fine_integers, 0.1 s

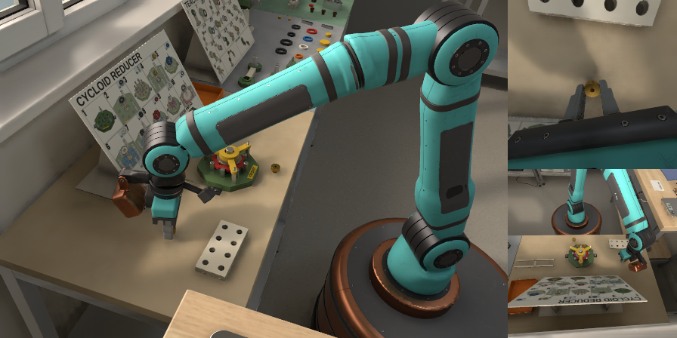R 715 284 757, 0 0 -100, -23 97 0, 24. Camera 461 851 1465, 11 -76 -64, -97 -23 10
71548,28415,75723,-3572,31183,-27,2409

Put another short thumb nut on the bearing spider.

69835,24672,78183,-9327,29979,-27,9
